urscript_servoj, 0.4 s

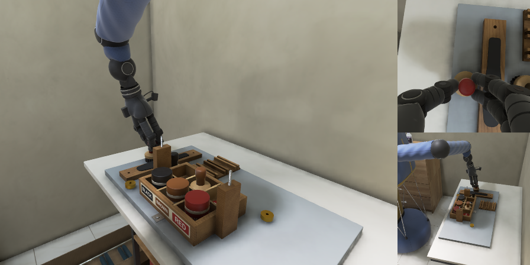R joints 107 8 -112 102 -67 -6 -91, 763 123 93, 30 2 -95, 7 -100 0, 19, tips 0 -19 177, 15 22 179, -15 24 178. Torso joints 536. Base. Camera 445 -565 376, 58 75 -31, 80 -60 3
servoj([1.8702, 0.1382, -1.9597, 1.7881, -1.1737, -0.0975, -1.5815])
rq_move(222)
set_thumb([0.000, -0.019, 0.177])
set_index([0.015, 0.022, 0.179])
set_middle([-0.015, 0.024, 0.178])
set_torso([0.536])
set_base([0.000, 0.000, 0.0000])

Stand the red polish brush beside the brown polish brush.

servoj([1.8736, 0.1395, -1.9580, 1.7901, -1.1769, -0.0946, -1.5803])
rq_move(250)
set_thumb([0.000, -0.011, 0.174])
set_index([0.015, 0.015, 0.177])
set_middle([-0.015, 0.019, 0.177])
set_base([0.000, 0.000, -0.0004])
